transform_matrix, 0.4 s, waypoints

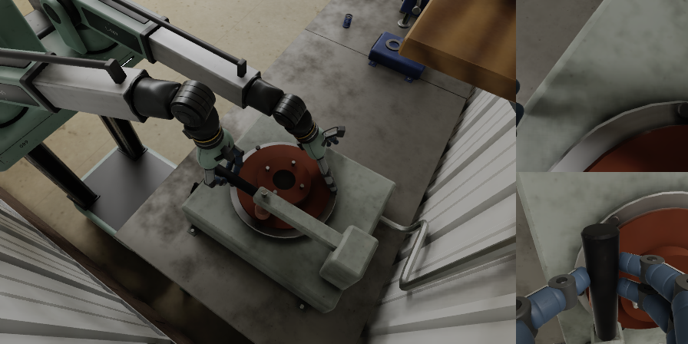R 676 -2 131, 15 9 -99, 0 100 9, 18, tips 0 -17 144, 12 19 146, -12 18 146. L 857 234 27, 52 26 -81, 49 -87 3, 126, tips 0 82 142, 12 -74 147, -12 -74 147. Camera 925 -267 784, -26 42 -87, 83 55 2
right matrix: -0.989 0.003 0.149 0.676 0.016 0.996 0.086 -0.002 -0.148 0.087 -0.985 0.131; gripper: 0.018; thumb: 0.000 -0.017 0.144; index: 0.012 0.019 0.146; middle: -0.012 0.018 0.146
left matrix: 0.702 0.488 0.518 0.857 0.414 -0.872 0.260 0.234 0.579 0.032 -0.815 0.027; gripper: 0.126; thumb: 0.000 0.082 0.142; index: 0.012 -0.074 0.147; middle: -0.012 -0.074 0.147

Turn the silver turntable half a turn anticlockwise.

right matrix: -0.990 0.013 0.142 0.676 0.024 0.996 0.081 -0.002 -0.140 0.084 -0.987 0.122; gripper: 0.003; thumb: 0.000 0.012 0.129; index: 0.012 -0.006 0.136; middle: -0.012 -0.005 0.136
left matrix: 0.813 0.429 0.395 0.796 0.387 -0.904 0.184 0.289 0.435 0.004 -0.900 0.027; gripper: 0.122; thumb: 0.000 0.063 0.149
